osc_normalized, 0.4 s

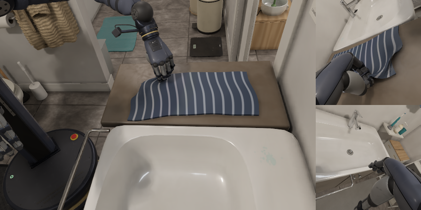R 553 101 1092, 0 0 -100, 100 0 0, 96, tips 15 -12 123, 21 106 124, 4 106 125, -13 107 122, -28 104 102. L 437 538 859, 7 -1 -100, -96 28 -8, 0, tips 15 -40 123, 17 -56 125, 4 -53 125, -13 -49 121, -28 -51 109. Camera 980 195 1434, -58 34 -74, 61 78 -12

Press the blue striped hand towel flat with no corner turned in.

[0.000, 0.000, 0.000, 0.000, 0.000, 0.000, -1.00, 0.000, 0.000, 0.000, 0.000, 0.000, 0.000, 0.000, 0.000, 0.000, 0.000, 0.000, 0.000, 0.000, 0.000, 0.000, -0.002, -0.026, 0.183, -0.005, 0.038, 0.005, 1.00, 0.003, -0.007, -0.005, -0.001, 0.006, 0.000, 0.002, 0.006, 0.001, 0.000, 0.012, 0.000, -0.001, 0.007, 0.000]
